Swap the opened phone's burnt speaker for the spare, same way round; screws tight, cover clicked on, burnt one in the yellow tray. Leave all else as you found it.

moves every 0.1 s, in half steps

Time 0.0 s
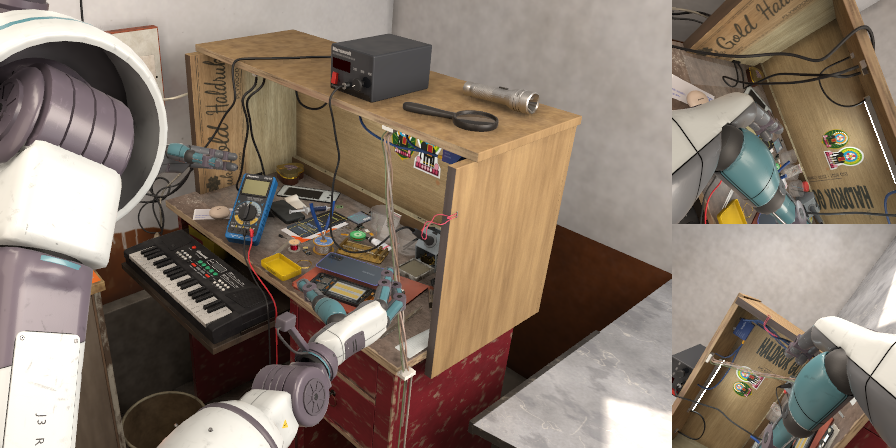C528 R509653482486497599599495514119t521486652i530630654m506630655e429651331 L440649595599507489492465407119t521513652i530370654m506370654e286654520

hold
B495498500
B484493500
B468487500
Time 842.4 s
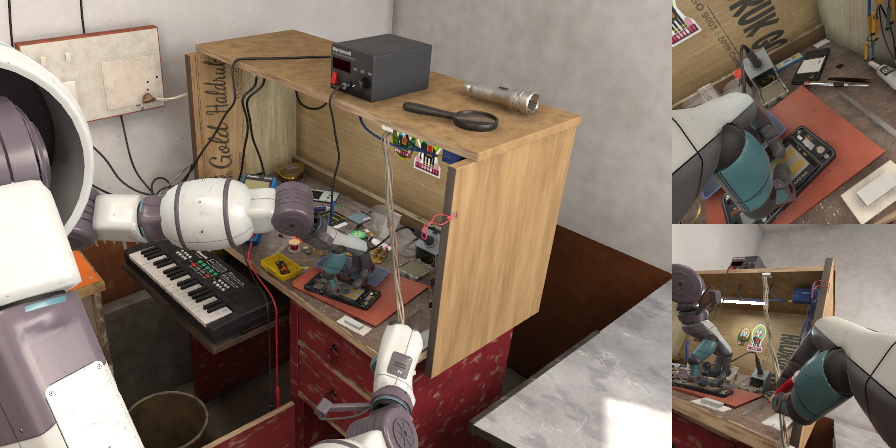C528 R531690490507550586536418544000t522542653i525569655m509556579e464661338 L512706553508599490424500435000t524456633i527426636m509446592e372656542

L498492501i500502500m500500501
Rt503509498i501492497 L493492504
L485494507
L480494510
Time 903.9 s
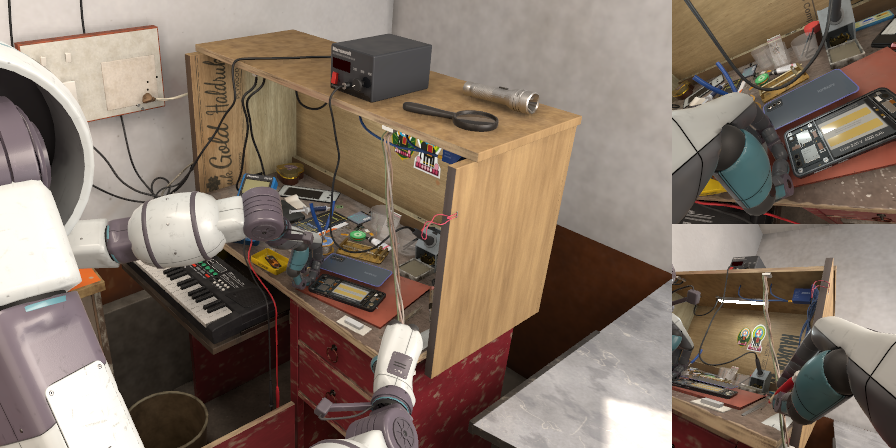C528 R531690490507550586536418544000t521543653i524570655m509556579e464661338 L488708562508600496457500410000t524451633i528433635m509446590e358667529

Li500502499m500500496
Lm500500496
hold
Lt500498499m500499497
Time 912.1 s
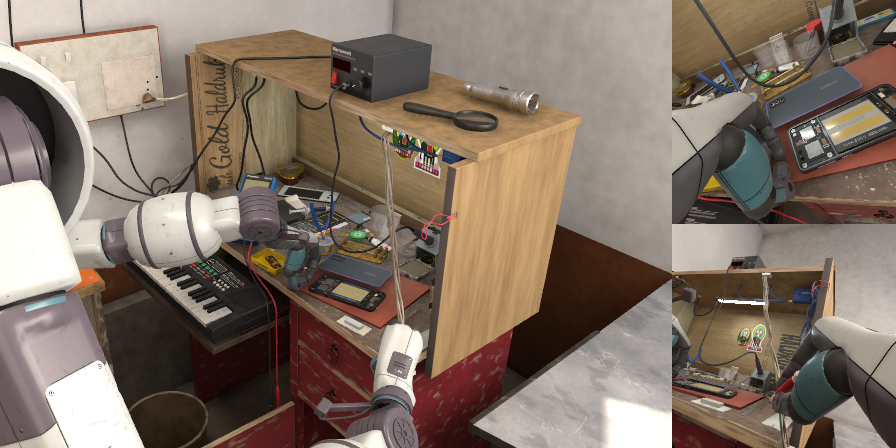C528 R531690490507550586536418544000t521543653i524570655m509556579e464661338 L486708562508600496457500410000t524455633i527429635m509446592e356667529

L500500500
hold
L500498500
hold
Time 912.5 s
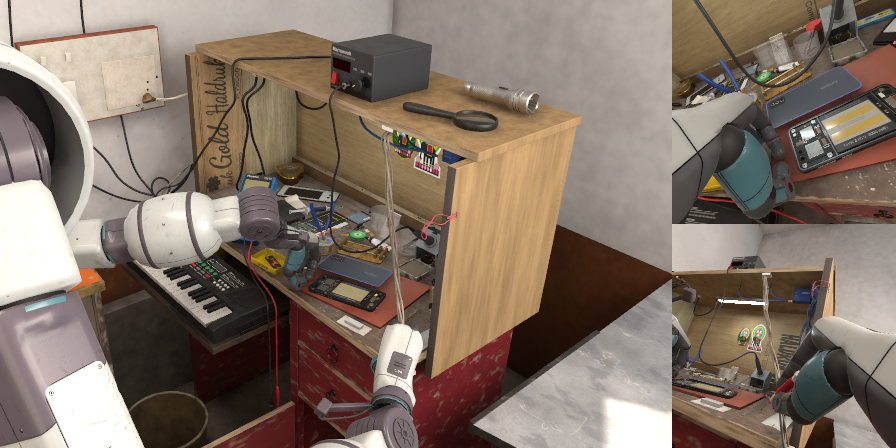C528 R531690490507550586536418544000t521543653i524570655m509556579e464661338 L486707562508600496457500410000t524455633i527429635m509446592e356667529

L500496500
L500496500
L500494500t500499500
L500496500
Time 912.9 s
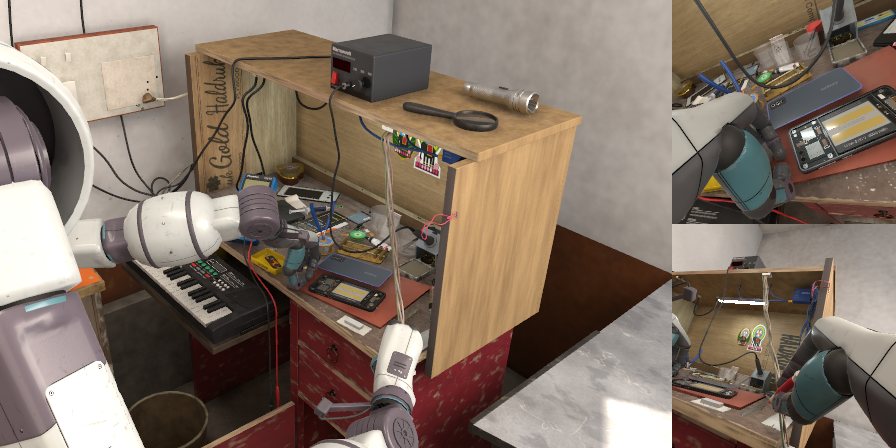C528 R531690490507550586536418544000t521543653i524570655m509556579e464661338 L486707562508600496457500410000t524456634i527429635m509446592e356667529

L501496502m500499501
L500496500
L498496501
L494498502
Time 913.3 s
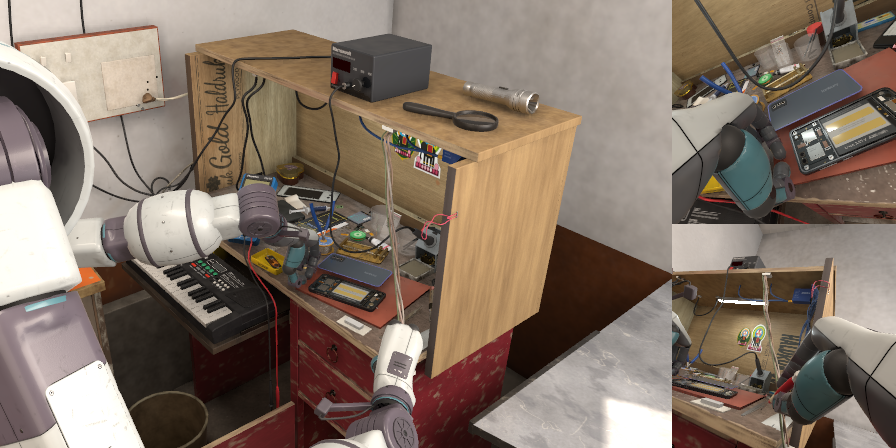C528 R531690490507550586536418544000t521543653i524570655m509556579e464661338 L486706562508600496457500410000t524455634i527429635m509445593e356667529

L491498504
L489500502
L489500502
L489502502
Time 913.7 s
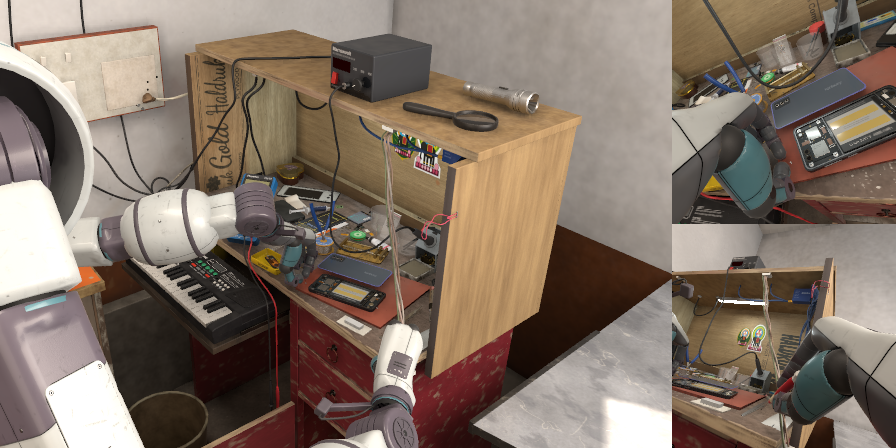C528 R531690490507550586536418544000t521543653i524570655m509556579e464661338 L484706562508600496457500410000t524455634i527429635m509445593e354667530

L492500503
hold
hold
hold
R484492515500498493500
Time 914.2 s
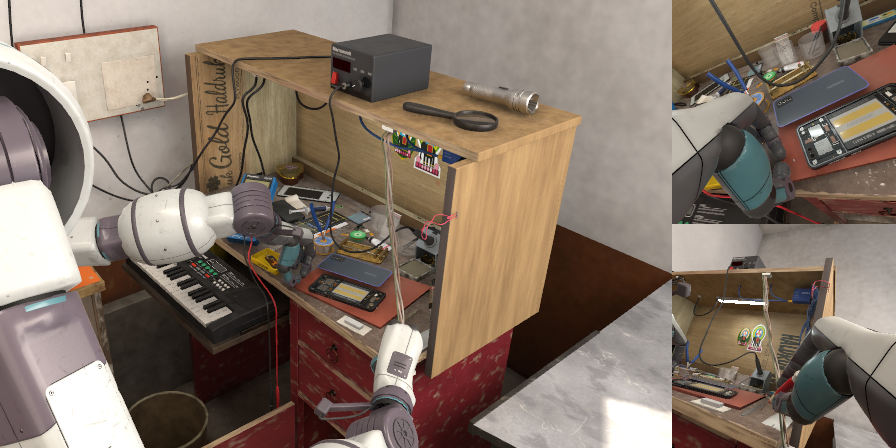C528 R531690490507550586536418544000t521543653i524570655m509556579e464661338 L483706563508600496457500410000t524455634i527429635m509445593e353667530

R467482531500498488500
R458476539500498486500
R457478537499498484500
R457478537501496483500
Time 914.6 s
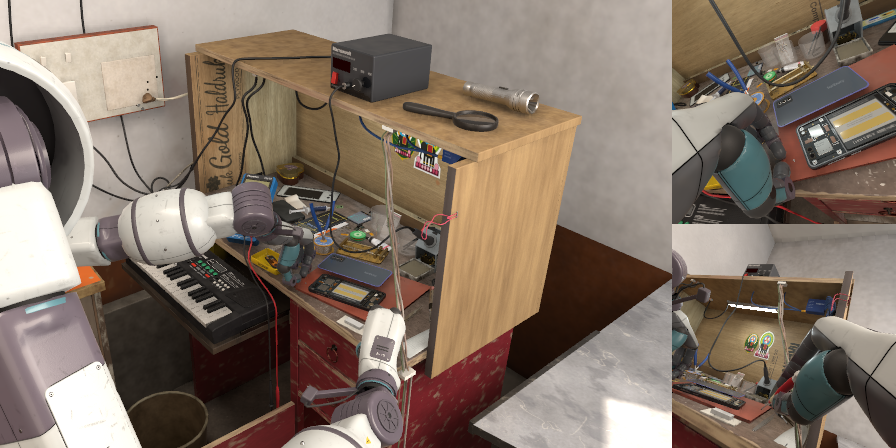C528 R524686497511549586527415545000t521543653i524570655m509556579e462663341 L483706563508600496457500410000t524455634i527429635m509445593e354667530

R460480538502496484500
R464480540502496484500
R469484544500496481500
R477486549500494478500
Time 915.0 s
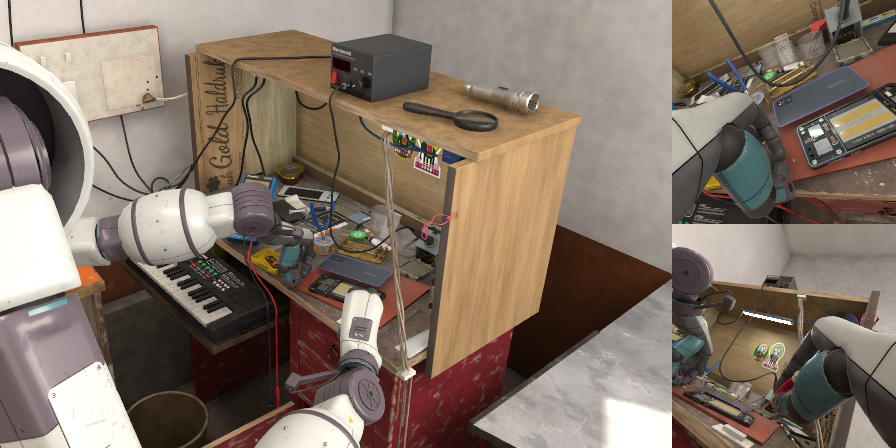C528 R517682506515547587516412545000t521543653i524570655m509556579e460666345 L484706563508600496457500410000t524455634i527429635m509445593e354667530

R482492552499494477500
R487494556500494474500
R488496555500494474500
R488494555500494474500
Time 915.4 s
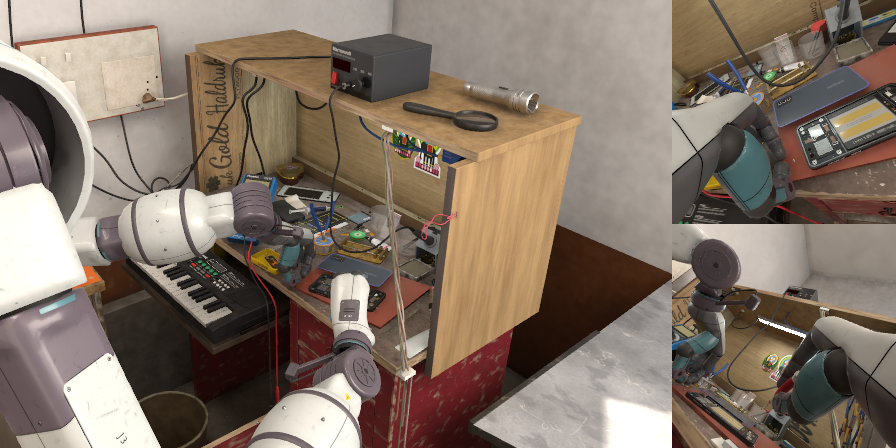C528 R514681515519545587500411546000t521543653i524570655m509556579e463668355 L484706563508600496457500410000t524455634i527429635m509445593e354667530

R488494555500494474500
R489494557500494474500
R491492556500494474500
R495490555502494477500
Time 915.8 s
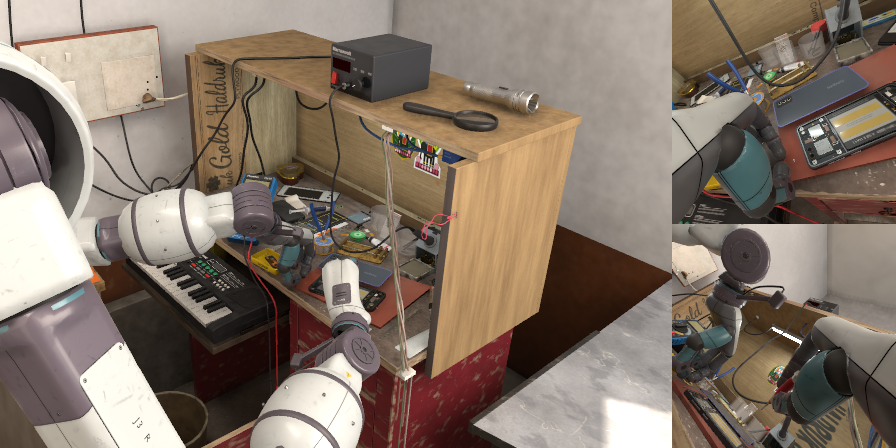C528 R512680527524541588482413545000t521543653i524570655m509556579e466669365 L484706563508600496457500410000t524455634i527429635m509445593e354667530

R499484553504492481500
R503482553505490482500
R508480552505488482500
R506482553505488482500
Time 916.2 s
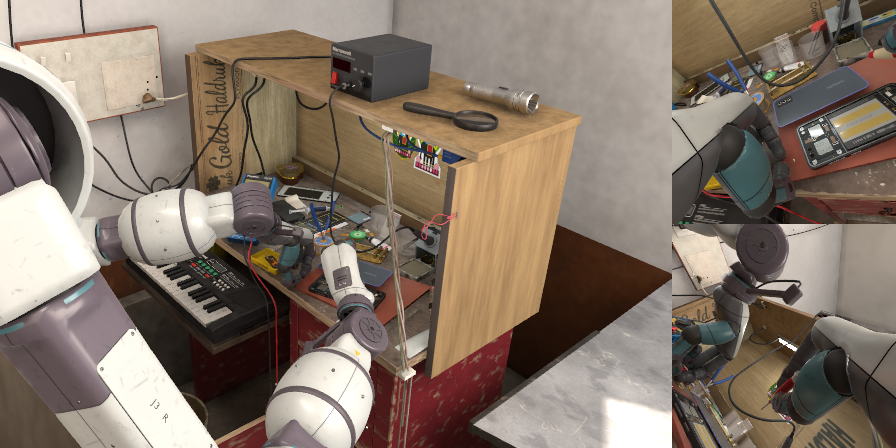C528 R512676538524535591467415541000t521543653i524570655m509556579e471669376 L483706563508600496457500410000t524455634i527429635m509445593e354667530

R504484550504490483500
R504490531502494489500
hold
R500500500
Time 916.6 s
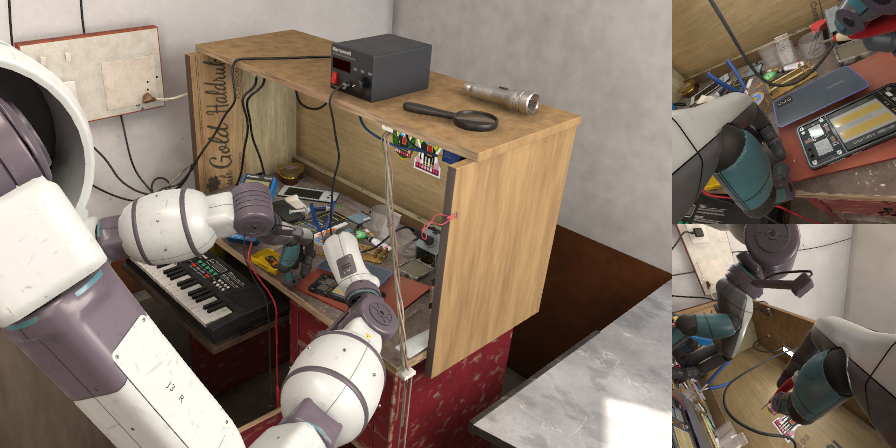C528 R513673547522530593456418537000t521543653i524570655m509556579e475667383 L484706563508600496457500410000t524455634i527429635m509445593e354667530

hold
hold
hold
R501502523497502492500
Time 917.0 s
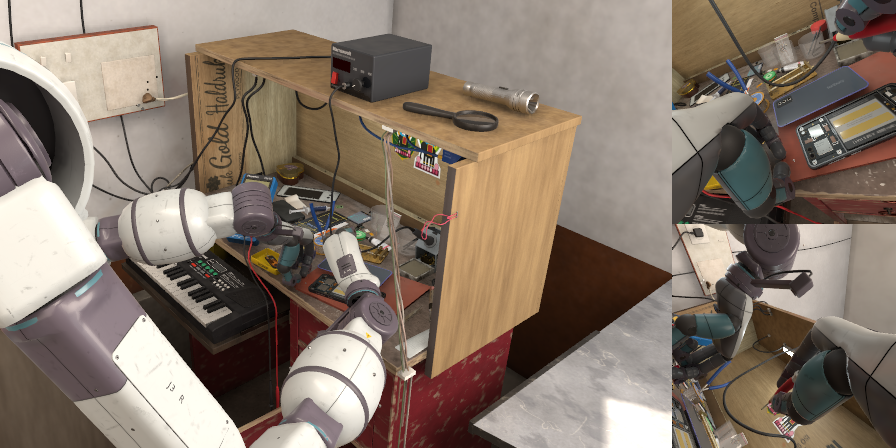C528 R513673547522530593456418537000t521543653i524570655m509556579e475667383 L484706563508600496457500410000t524455634i527429635m509445593e353667530

R502502544496506483500e500502540
R502506558494508480500e498502552
R502514558491510479500
R499510558492508481500
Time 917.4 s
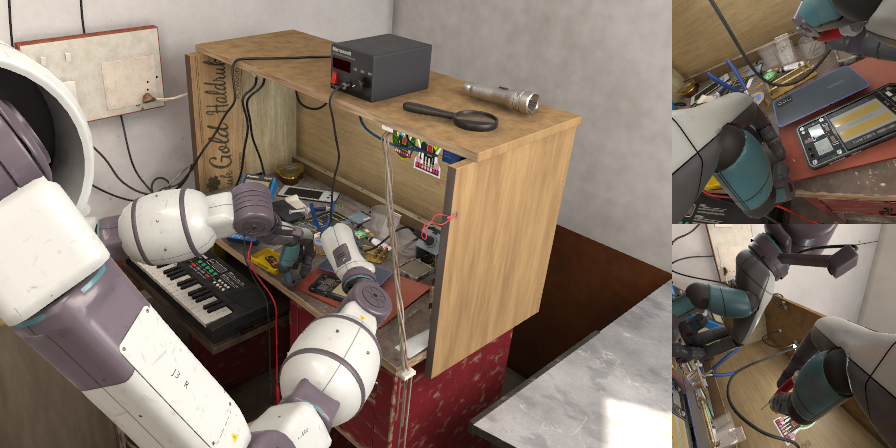C528 R514675558531530590447427543000t521543653i524570655m509556579e475668392 L483706563508600496457500410000t524455634i527429635m509445593e354667530

R494508554494506483500
R487506554497502488500
R480502554499498496500
R477500553501494497500
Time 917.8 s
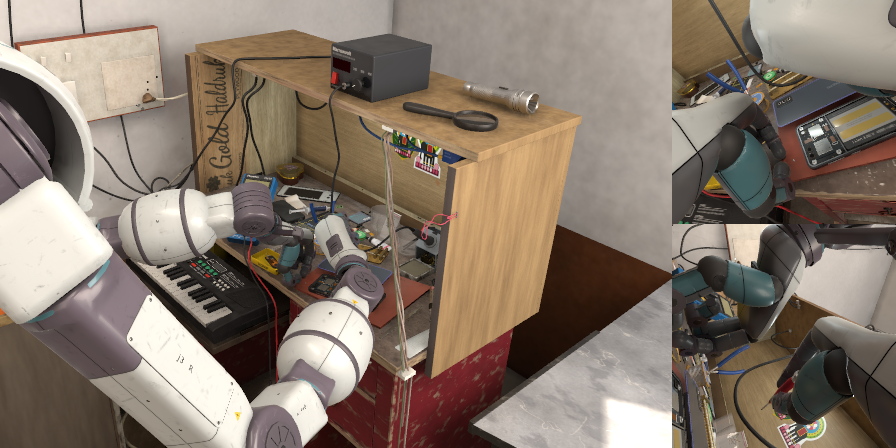C528 R512676569534529589443431544000t521543653i524570655m509556579e474667402 L484706563508600496457500410000t524455634i527429635m509445593e354667530

R478498547502494499500
R486500530
R493500512
hold
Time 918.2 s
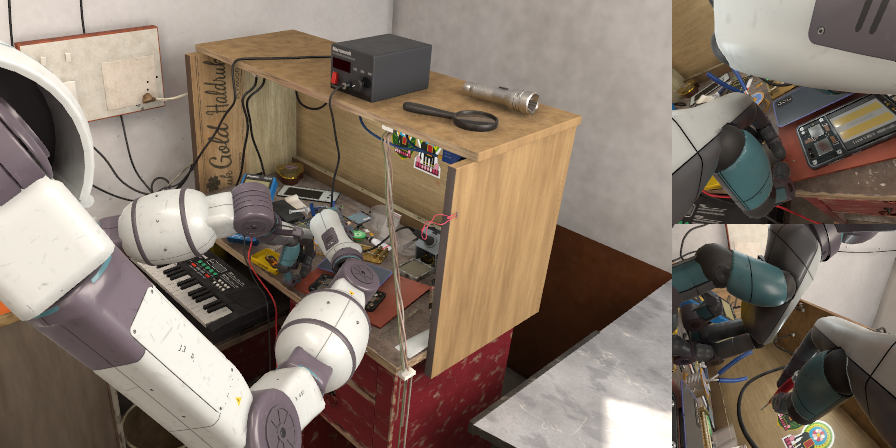C528 R509676575532529590441431543000t521543653i524570655m509556579e474666409 L484706563508600496457500410000t524455634i527429635m509445593e354667530

hold
hold
hold
L508500497500504500500
L516498495500510500500
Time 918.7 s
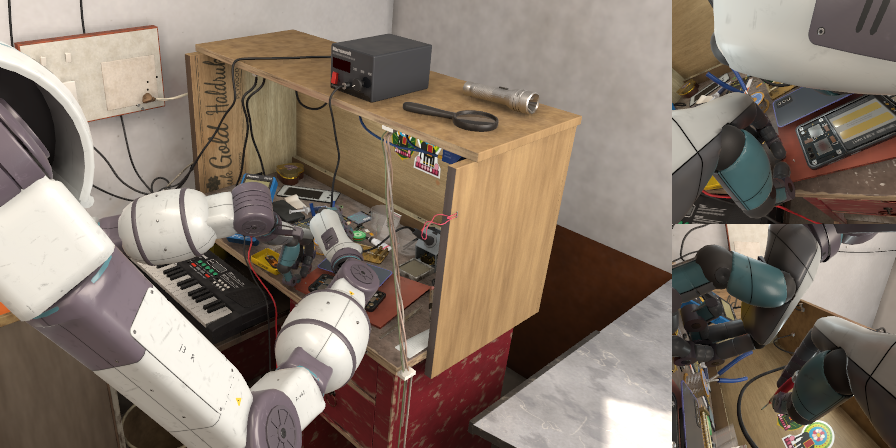C528 R509676575532529590441431543000t521543653i524570655m509556579e474666409 L484706563508600496456500410000t524455634i527429635m509445593e354667530

L517500494500510500500
L514500496500508500500
L508502497
L504498499502502499500
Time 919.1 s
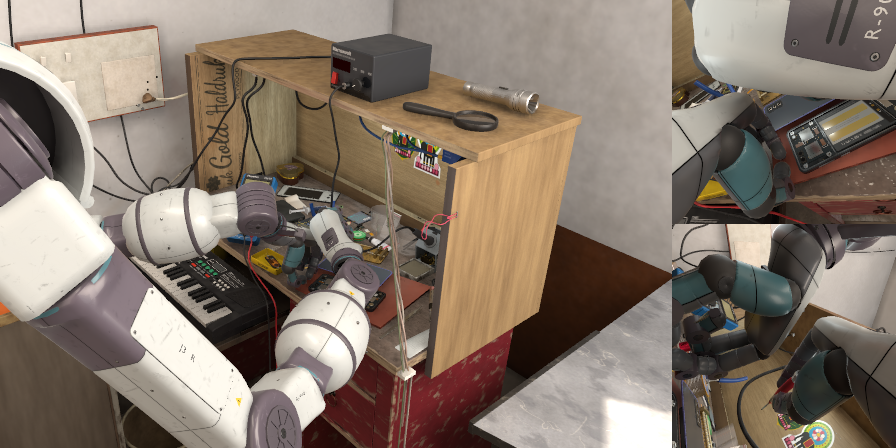C528 R509676575532529590441431543000t521543653i524570655m509556579e474666409 L487706562507600495451500413000t524455634i527429635m509445593e355666531

L500500500
hold
hold
L500502500
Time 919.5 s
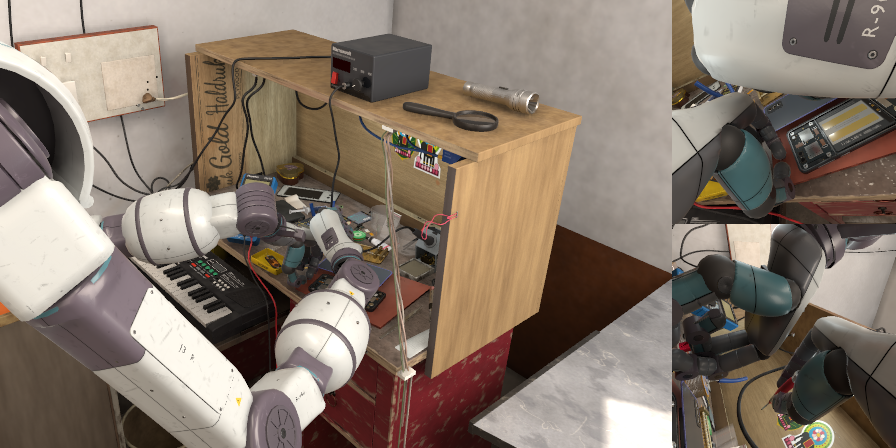C528 R509676575532529590441431543000t521543653i524570655m509556579e474666409 L487706562508600496451500413000t524455634i527429635m509445593e355666531

L500504500
L500506500
L500506500
L500506500
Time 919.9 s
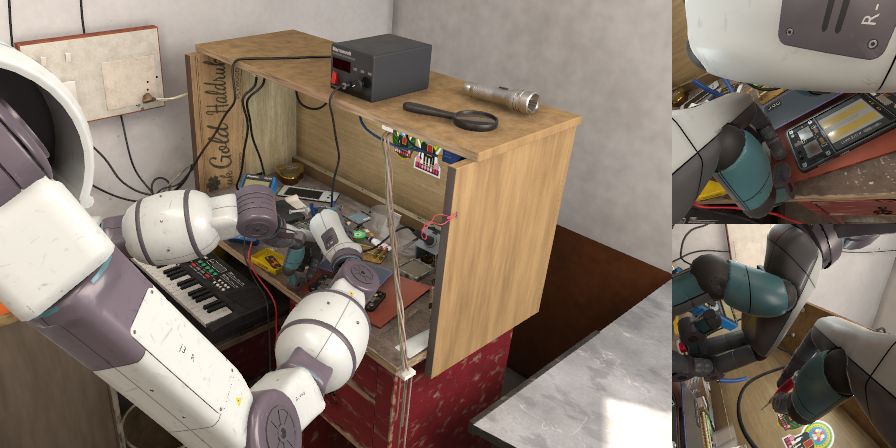C528 R509676575532529590441431543000t521543653i524570655m509556579e474666409 L487707562508600496451500413000t524455634i527429635m509445593e355666530

hold
L500502500
L500504500
hold
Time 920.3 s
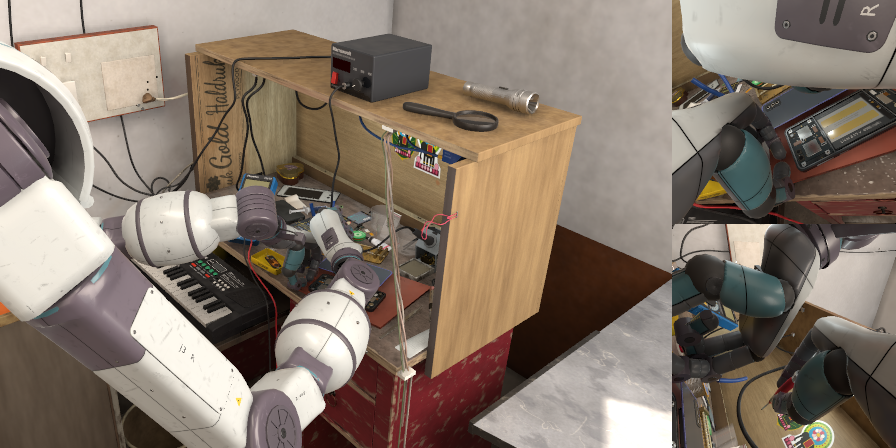C528 R509676575532529590441431543000t521543653i524570655m509556579e474666409 L487707562508600496451500413000t524455633i527429635m509445593e355666530

L500504500
L500500500
Lt500501500
hold
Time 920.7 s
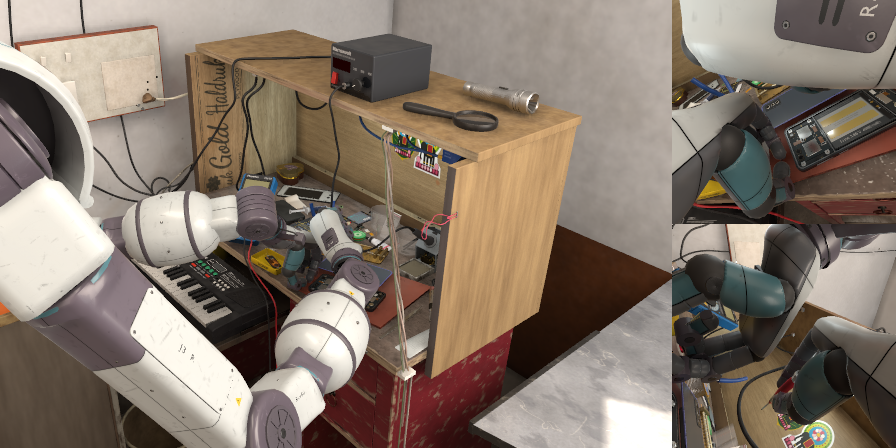C528 R509676575532529590441431543000t521543653i524570655m509556579e474666409 L487707562508600496451500413000t524455633i527429635m509445593e355667530

hold
hold
hold
hold
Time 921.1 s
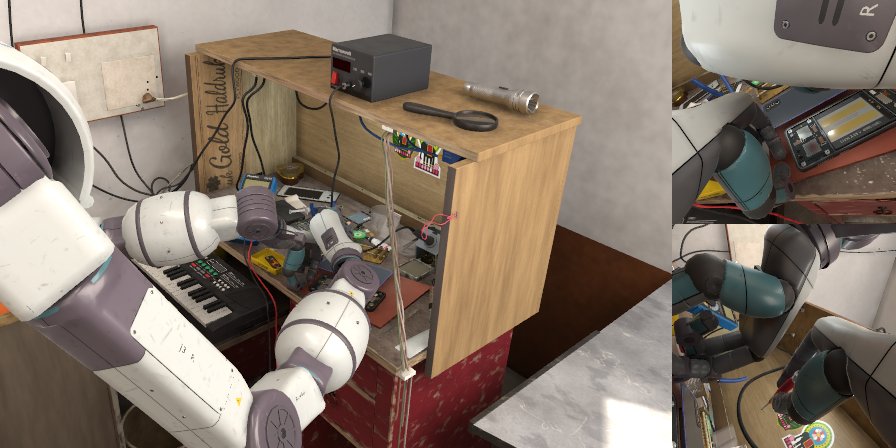C528 R509676575532529590441431543000t521543653i524570655m509556579e474666409 L487707562508600496451500413000t524455633i527429635m509445593e355667530

hold
hold
hold
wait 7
Lt500496500i500503501
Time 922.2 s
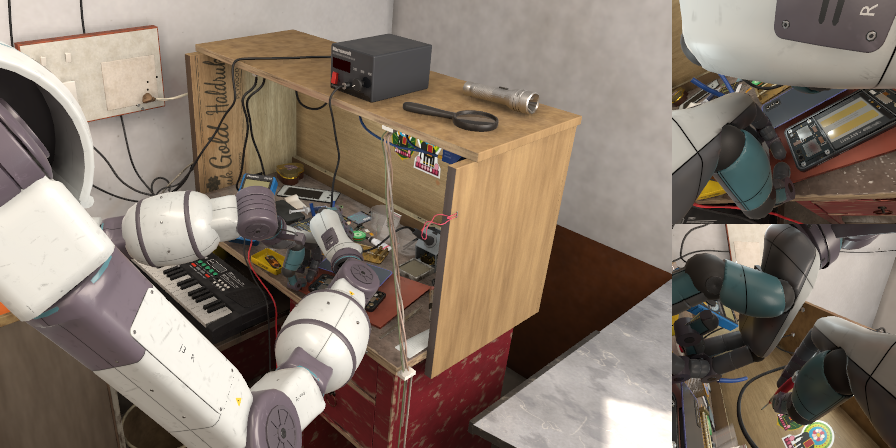C528 R509676575532529590441431543000t521543653i524570655m509556579e474666409 L487707562508600496451500413000t524455633i527429635m509445593e355667530

Lt500495500i500504501
Lt500495500i501505500
L500502500t500496500i501504500
Lt500499499i500502499m500500499
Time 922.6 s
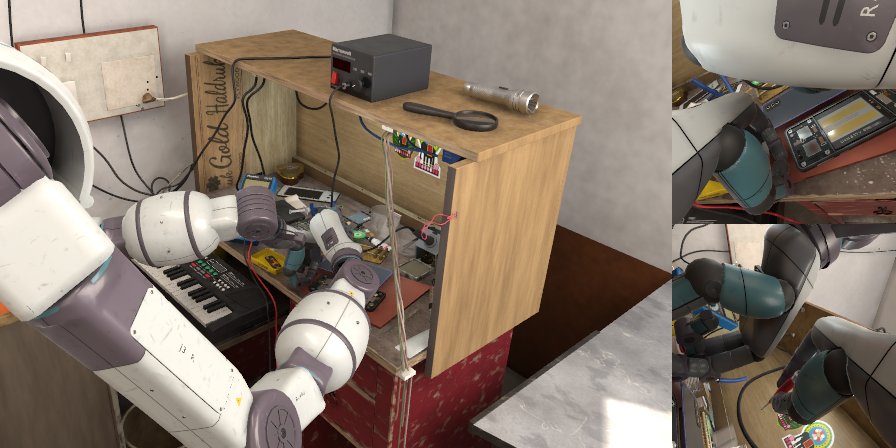C528 R509676575532529590441431543000t521543653i524570655m509556579e474666409 L487707562508600496451500413000t524451634i528433636m509445593e355666530

Lt500498498i500503498m500501496
L500502500
Lt501497499m500500496
Lm500500496
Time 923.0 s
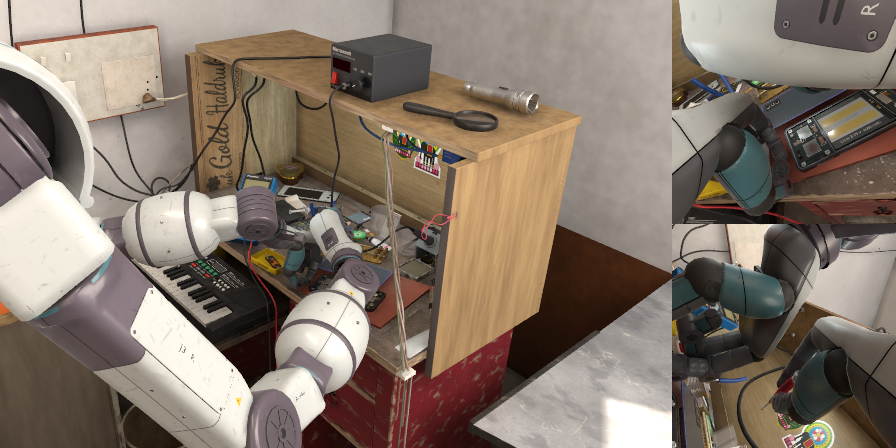C528 R509676575532529590441431543000t521543653i524570655m509556579e474666409 L487708562508600496451500413000t524451633i528433635m509446589e355667530

Lm500500496
Lm500500496
hold
hold
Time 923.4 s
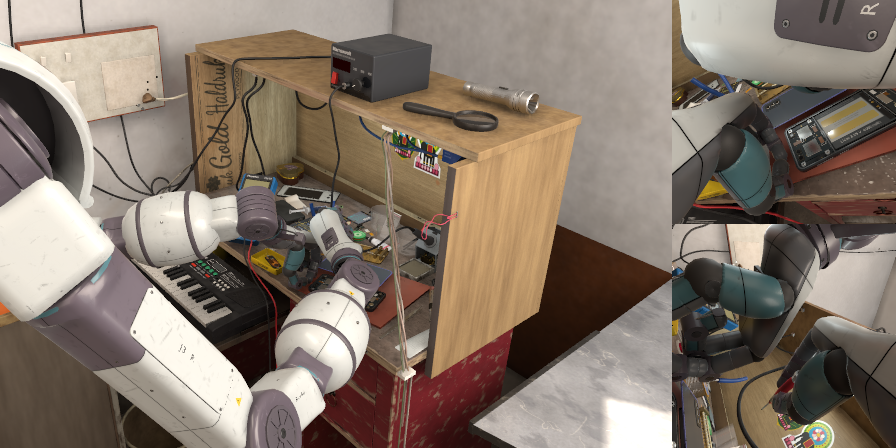C528 R509676575532529590441431543000t521543653i524570655m509556579e474666409 L487708562508600496451500413000t524451633i528433635m509446584e355667530

hold
L500500500
L500498500
L500496500
Lt500498499
L500496500
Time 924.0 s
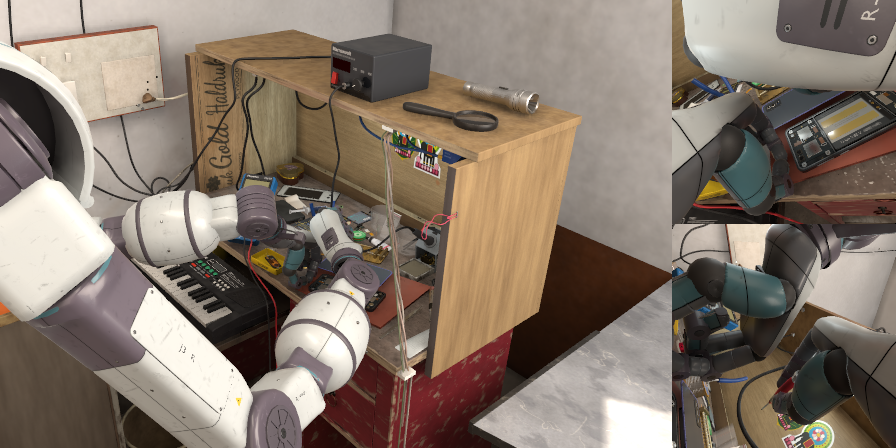C528 R509676575532529590441431543000t521543653i524570655m509556579e474666409 L487707562508600496451500413000t524451633i528433635m509446584e355666530

L500496500m500500501
hold
hold
hold
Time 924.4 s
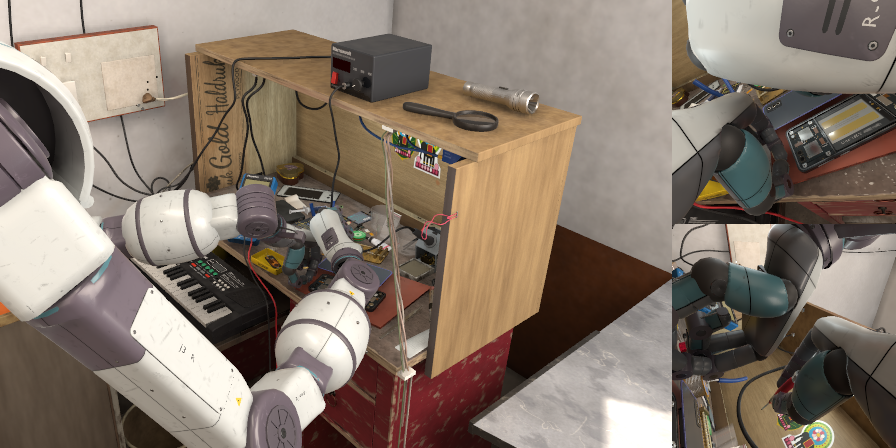C528 R509676575532529590441431543000t521543653i524570655m509556579e474666409 L487707562508600496451500413000t524451633i528433635m509446584e355666530

L500498500500514500500
L501496502498526501500m500500501
L499494503498532501500
L499496503499534498500
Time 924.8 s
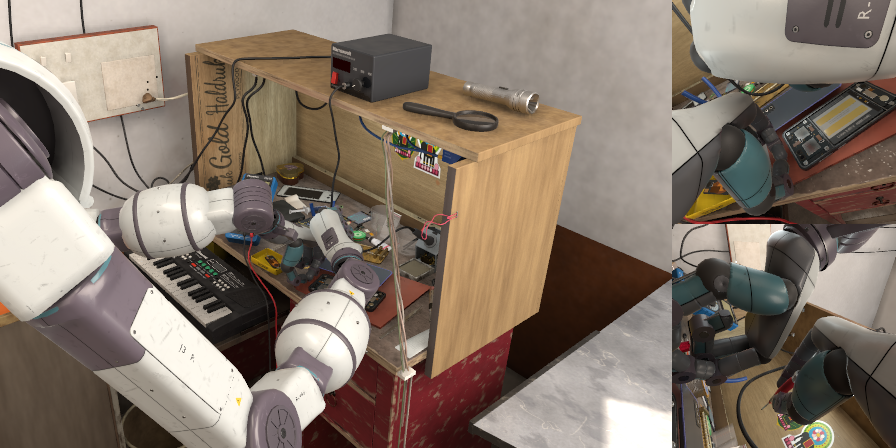C528 R509676575532529590441431543000t521543653i524570655m509556579e474666409 L487706562506600495437500423000t524451633i528433635m509446585e353664534

L499498503499534498500
L501498502499534498500
L503498501500532500500m500500499
L501500502500532500500t501497499
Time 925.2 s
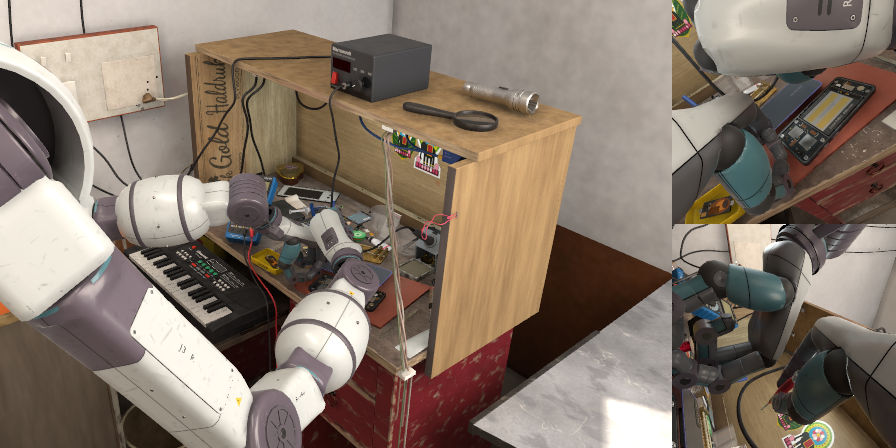C528 R509676575532529590441431543000t521543653i524570655m509556579e474666409 L487705562505600494420500439000t524451633i528433635m509446585e349660541

L501498502497532499500m500500498
L498500501497534499500
L500498500497534499500
L501498502499530498500
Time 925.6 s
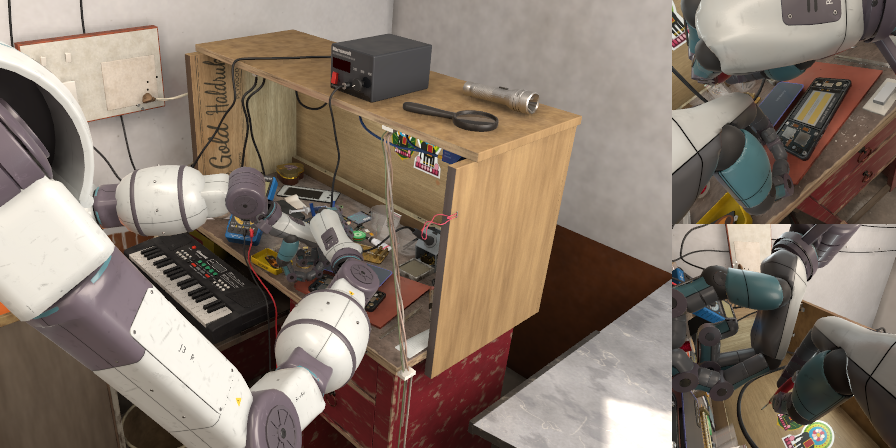C528 R509676575532529590441431543000t521543653i524570655m509556579e474666409 L487705562503600492409500460000t524451633i528433635m509446583e347654547

L501498502499520498500e496478524
Lt500498499
hold
Lm500500501
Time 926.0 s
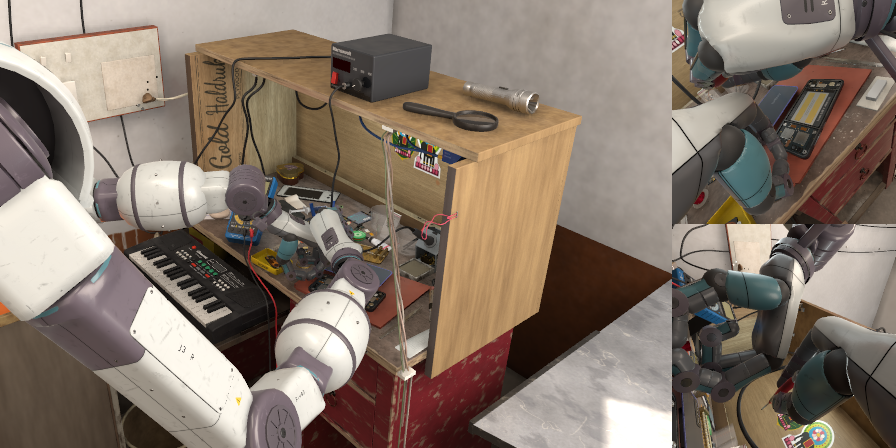C528 R509676575532529590441431543000t521543653i524570655m509556579e474666409 L487705562503600492406500465000t524451633i528433635m509446583e347652551

hold
hold
L499502498500488500500m500500501
L497502499500474500500
L496502498500468500500
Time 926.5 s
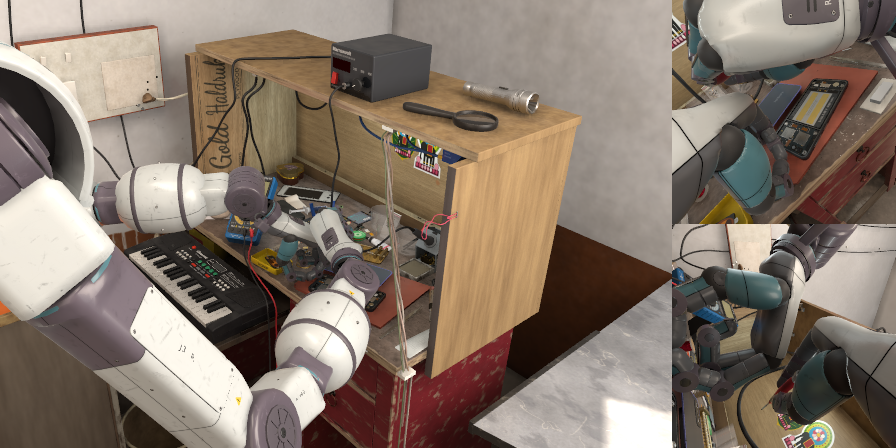C528 R509676575532529590441431543000t521543653i524570655m509556579e474666409 L487705562504600492409500458000t524451633i528433635m509446585e347654548

L497498499500468500500
L499500498501468502500
L498502501501468502500
L497502499501468502500
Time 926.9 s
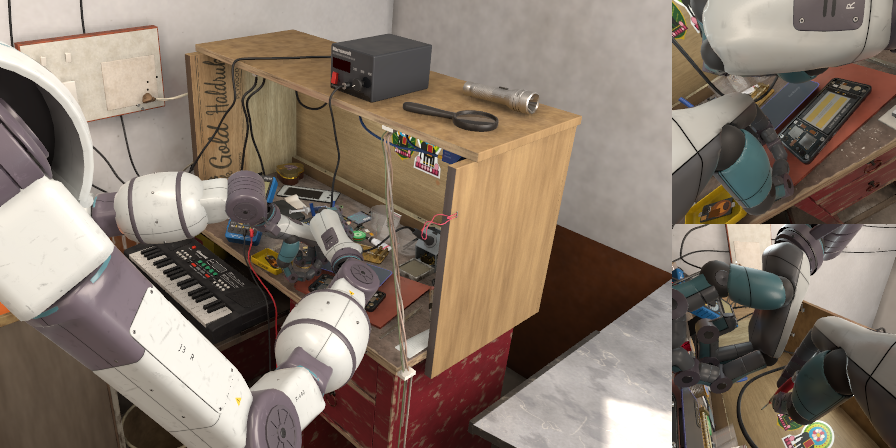C528 R509676575532529590441431543000t521543653i524570655m509556579e474666409 L487705562505600492420500440000t524451633i528433635m509446585e348659542

L497502499501468502500t500497499m500500499
L499500498503468501500
L499500498503468501500
L497502499501468502500i501503499e520518473
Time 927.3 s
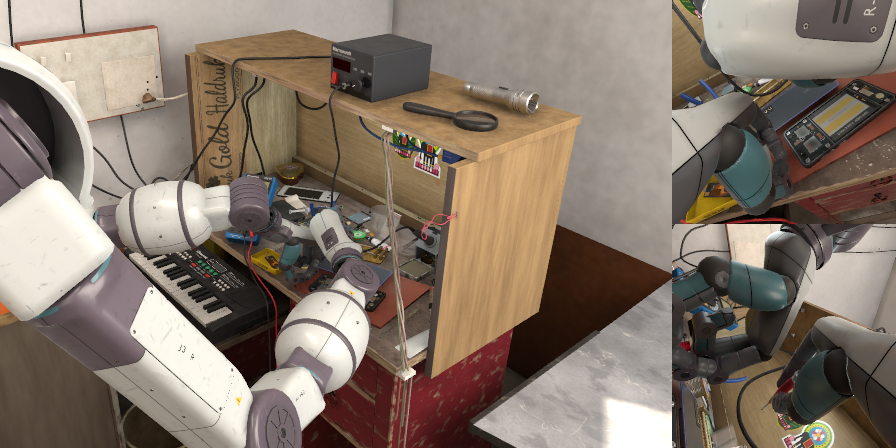C528 R509676575532529590441431543000t521543653i524570655m509556579e474666409 L486706562507600494437500422000t524451633i528433635m509446584e351664535

L497500499500468500500m500499499
L499500498500468500500
L499502498501468502500
L499502498501472502500
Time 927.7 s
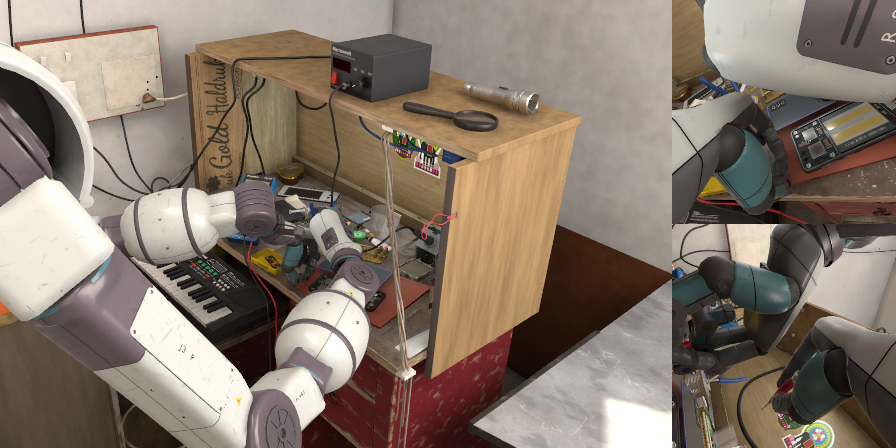C528 R509676575532529590441431543000t521543653i524570655m509556579e474666409 L486705562508600495456499410000t524450633i528434635m509445583e355667529

L499504498501476502500i500503499
L500504500501486502500
L500506500
L500504500
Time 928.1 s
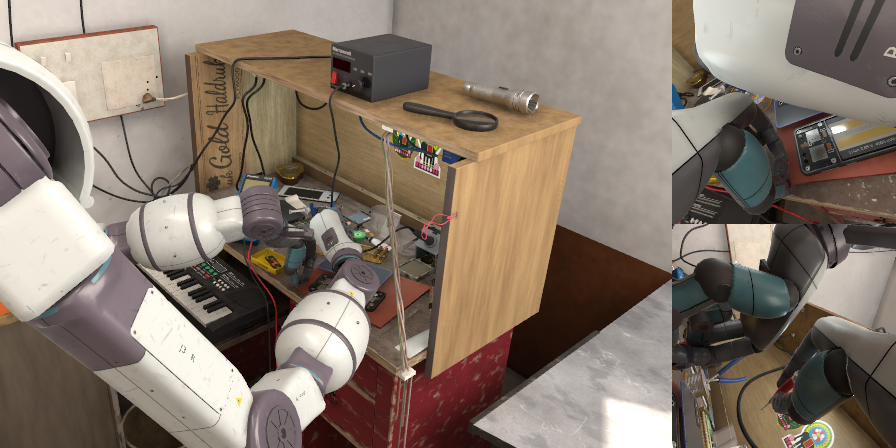C528 R509676575532529590441431543000t521543653i524570655m509556579e474666409 L486706562508600496466499406000t524450633i528434636m509445583e358669526

hold
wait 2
L500502500
hold
L500502500
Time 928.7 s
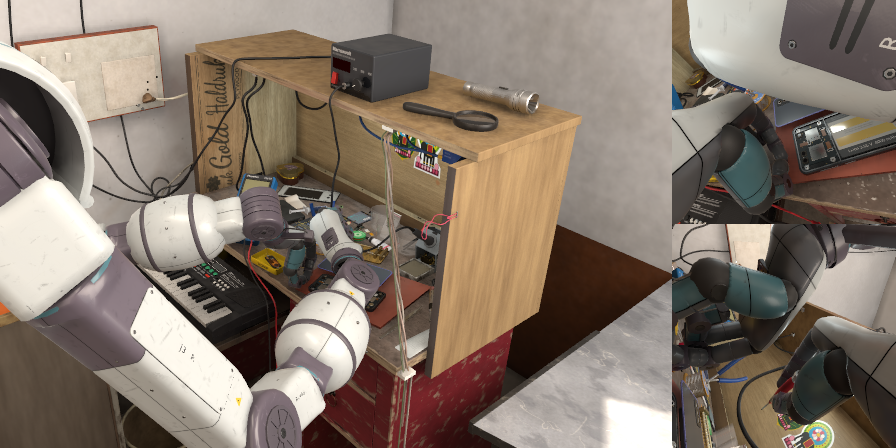C528 R509676575532529590441431543000t521543653i524570655m509556579e474666409 L486707562508600496466499406000t524450633i528434636m509445583e358669526

L500502500
hold
L500504500
hold
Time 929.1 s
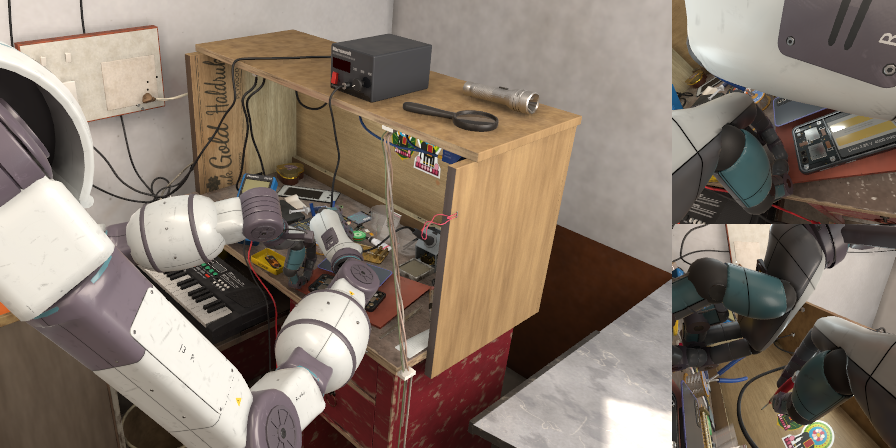C528 R509676575532529590441431543000t521543653i524570655m509556579e474666409 L486707562508600496466499406000t524450633i528434636m509445583e358669526

L500504500
L500500500
hold
hold
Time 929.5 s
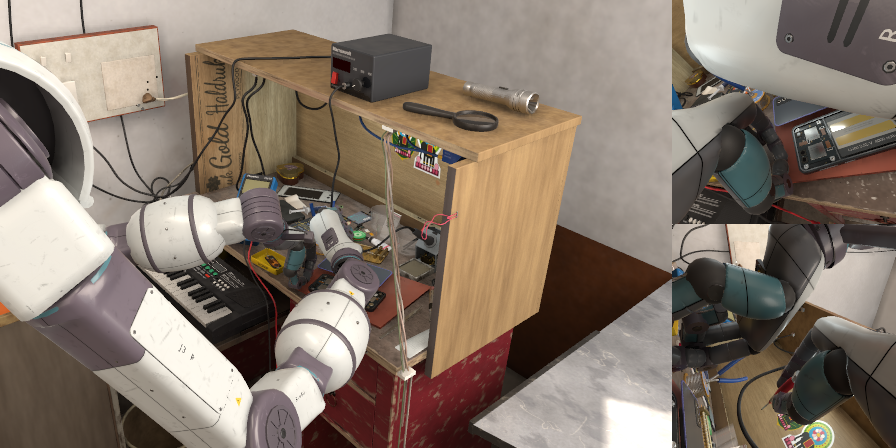C528 R509676575532529590441431543000t521543653i524570655m509556579e474666409 L486707562508600496466499406000t524450633i528434636m509445583e358669525

hold
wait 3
Lt500499500i500501500
Lt500501500i500499500
hold
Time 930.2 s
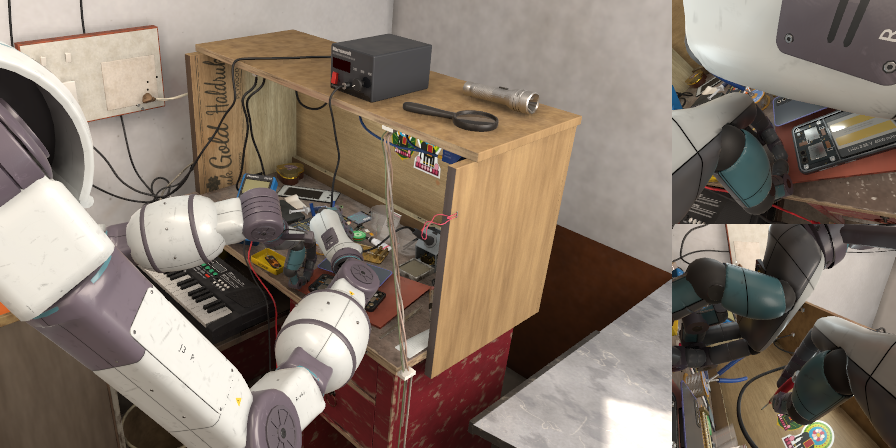C528 R509676575532529590441431543000t521543653i524570655m509556579e474666409 L486707562508600496466499406000t524451634i528434636m509445583e358669525

Lt500502500i500498500m500500501
Lt500505500i499495500m500501505
Lt500504500m500501507
hold
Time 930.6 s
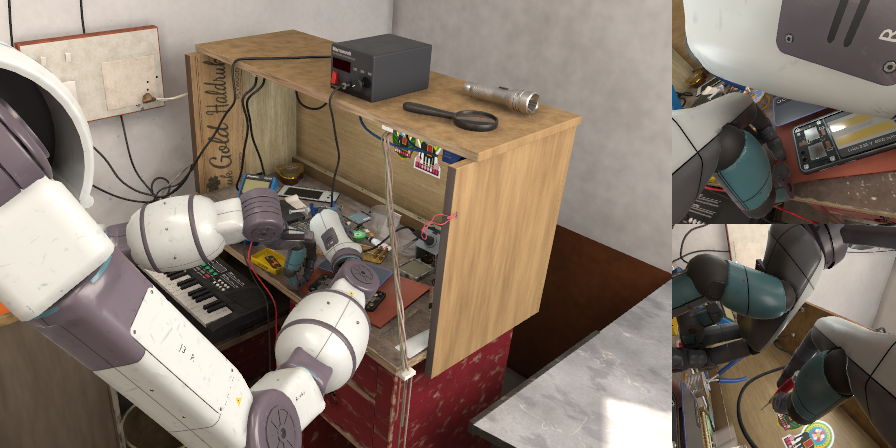C528 R509676575532529590441431543000t521543653i524570655m509556579e474666409 L486707562508600496466499406000t524455634i527429636m509446589e358669525

hold
Li500499500
hold
hold
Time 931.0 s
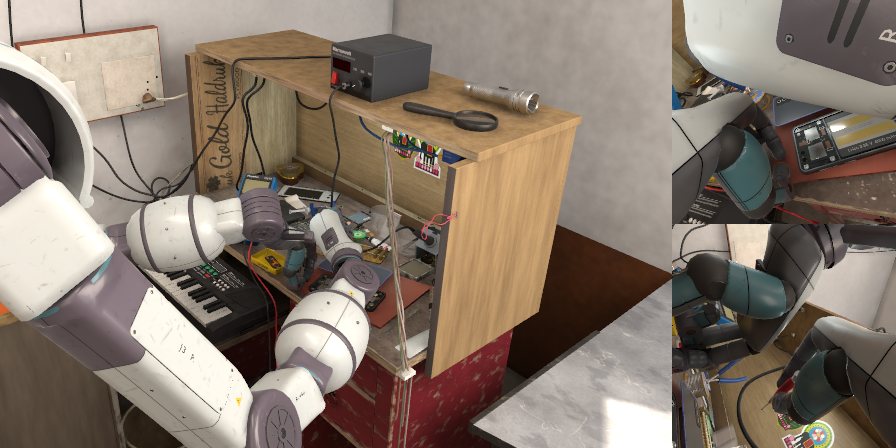C528 R509676575532529590441431543000t521543653i524570655m509556579e474666409 L486707562508600496466499406000t524455634i527428636m509446590e358669525

hold
hold
hold
hold
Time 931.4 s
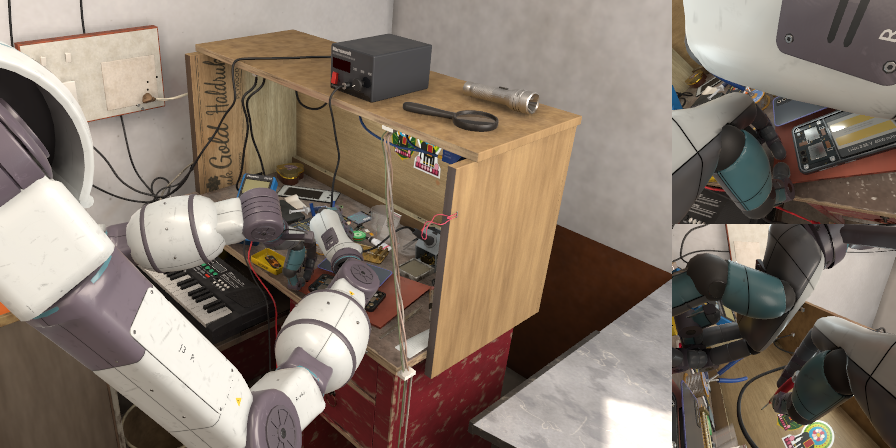C528 R509676575532529590441431543000t521543653i524570655m509556579e474666409 L486707562508600496466499406000t524455634i527428636m509446590e358669525

hold
hold
L500498500
hold
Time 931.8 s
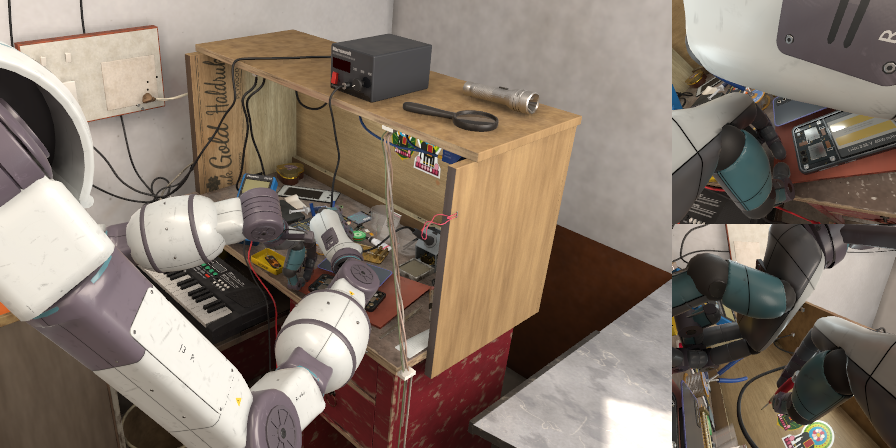C528 R509676575532529590441431543000t521543653i524570655m509556579e474666409 L486707562508600496466499406000t524455634i527428636m509446590e358669525

L500496500m499500501
L500496500m499500502
L500494500
L500494500500504500500m500500502
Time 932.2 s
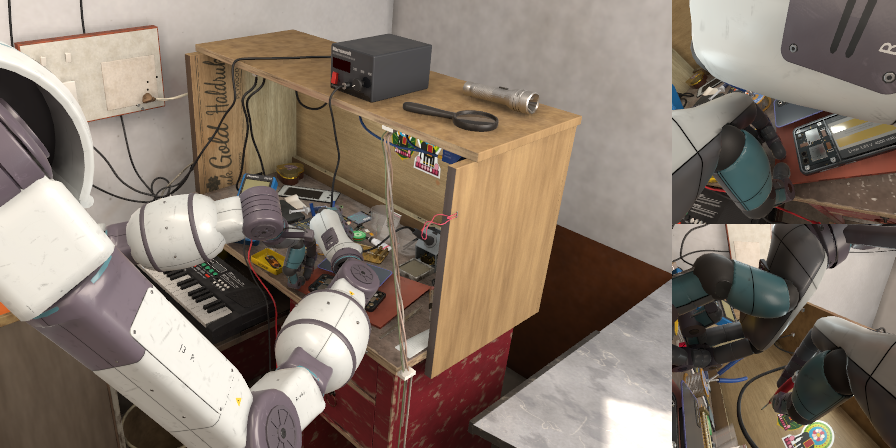C528 R509676575532529590441431543000t521543653i524570655m509556579e474666409 L486706562508600496466499406000t523456634i527428636m508446592e358669526

L498494501502510499500
L499496503502522499500
L498498504500532500500
L498498508500538500500
